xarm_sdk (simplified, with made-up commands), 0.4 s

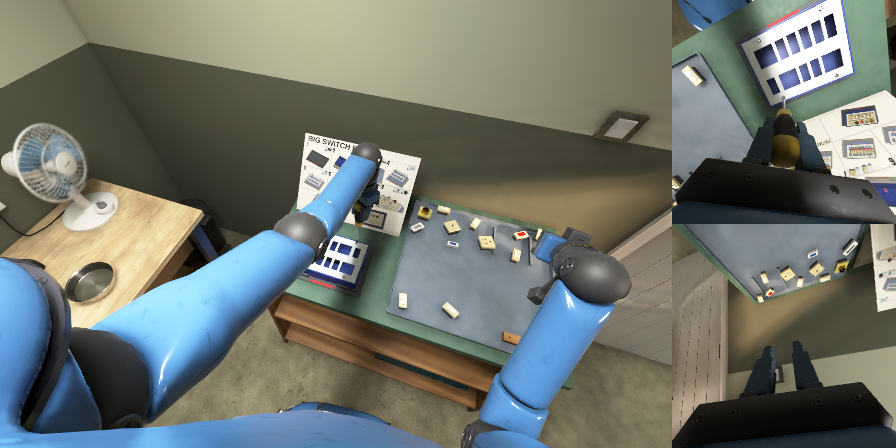R 540 -359 410, 75 -23 -62, 29 96 0, 26. L 684 65 218, 0 1 -100, 66 76 1, 30. Base. Camera 100 15 945, 58 13 -80, 21 -98 0
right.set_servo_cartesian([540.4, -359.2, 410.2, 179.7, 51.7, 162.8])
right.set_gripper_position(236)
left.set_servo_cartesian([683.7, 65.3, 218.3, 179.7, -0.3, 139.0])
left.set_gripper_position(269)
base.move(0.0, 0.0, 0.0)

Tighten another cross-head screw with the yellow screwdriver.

right.set_servo_cartesian([541.9, -359.2, 409.5, 179.8, 51.6, 162.8])
left.set_servo_cartesian([680.7, 64.2, 211.9, 179.9, -0.3, 88.7])
left.set_gripper_position(2)
base.move(-0.2, -0.1, 0.0)
